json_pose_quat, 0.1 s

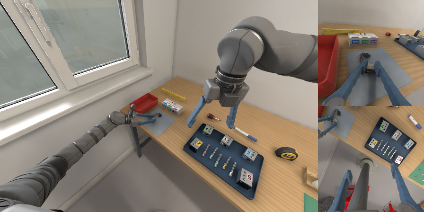R 400 -115 314, 0 0 -100, 15 -99 0, 124. L 646 154 22, 50 -78 -37, -84 -54 -1, 22. Camera 103 14 634, 74 13 -66, 17 -99 0
{"right": {"position": [0.400, -0.115, 0.314], "rotation": [0.001, -0.997, -0.073, 0.000], "gripper": 0.124}, "left": {"position": [0.646, 0.154, 0.022], "rotation": [0.268, 0.723, -0.400, 0.495], "gripper": 0.022}}

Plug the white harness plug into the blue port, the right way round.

{"left": {"position": [0.657, 0.152, 0.038], "rotation": [0.247, 0.740, -0.363, 0.509], "gripper": 0.013}}
